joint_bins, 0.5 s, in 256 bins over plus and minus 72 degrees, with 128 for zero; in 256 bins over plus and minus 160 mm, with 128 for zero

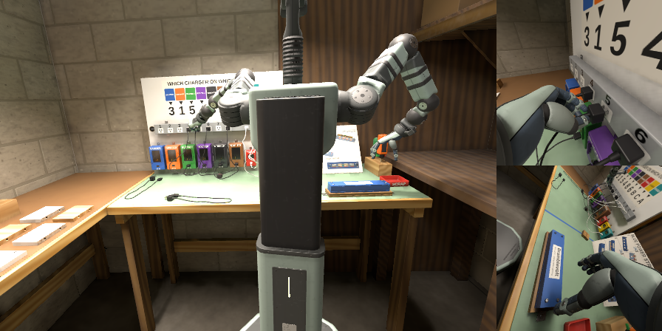R joints 142 29 -51 116 -54 -31 -98, 327 -379 177, 0 0 -100, 43 90 1, 76, tips 13 -5 104, 18 83 105, 3 84 105, -10 84 102. L joints 118 -2 -56 91 -10 8 111, 557 587 289, 72 16 -68, 21 -98 -1, 2, tips 11 -33 103, 19 -51 105, 4 -43 101, -8 -34 53. Torso joints 830. Base. Camera -835 -45 447, 94 22 -25, 22 -97 -5

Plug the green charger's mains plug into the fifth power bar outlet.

128 128 127 129 128 128 127 241 128 128 128 128 128 128 128 128 128 128 128 128 127 129 128 125 128 126 128 0 127 132 131 129 127 130 129 126 129 128 128 124 128 128 128 128
